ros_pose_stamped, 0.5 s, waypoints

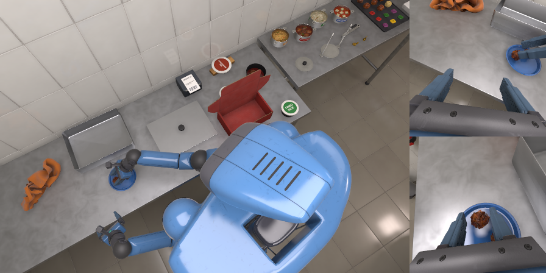R 544 366 57, 17 64 -75, 97 -25 0, 48. L 364 502 108, 76 8 -64, 11 -99 0, 94. Base. Camera -59 216 1496, 31 -23 -92, -63 -77 -2
right_pose: {position: {x: 0.5442, y: 0.3663, z: 0.0565}, orientation: {x: -0.740, y: -0.571, z: -0.281, w: 0.217}}
right_gripper: {position: 0.0476}
left_pose: {position: {x: 0.3643, y: 0.5018, z: 0.1078}, orientation: {x: -0.905, y: -0.051, z: -0.422, w: 0.023}}
left_gripper: {position: 0.0940}
base: {forward: 0.0000, left: 0.0000, turn_left: 0.000}

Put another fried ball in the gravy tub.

right_pose: {position: {x: 0.5470, y: 0.3722, z: 0.0224}, orientation: {x: -0.738, y: -0.573, z: -0.281, w: 0.218}}
left_pose: {position: {x: 0.3642, y: 0.5017, z: 0.1079}, orientation: {x: -0.905, y: -0.051, z: -0.422, w: 0.023}}
